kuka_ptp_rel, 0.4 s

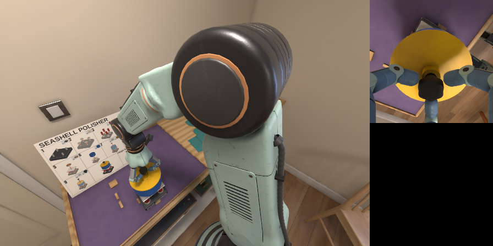R joints -11 9 119 -1 47 -169, 382 77 1048, -1 1 -100, -100 -2 1, 36, tips 0 -26 133, 22 13 132, -23 13 133. Torso joints 308. Base. Camera 34 154 1571, 58 -50 -64, -65 -76 0

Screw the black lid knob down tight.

PTP_REL {A1 0.00, A2 0.02, A3 -0.02, A4 0.00, A5 0.00, A6 1.15}
GRIP(25.7)
SET_thumb({thumb_x 0.0, thumb_y 4.9, thumb_z -0.1})
SET_index({index_x -3.8, index_y -1.7, index_z 1.1})
SET_middle({middle_x 5.1, middle_y -3.1, middle_z 0.1})
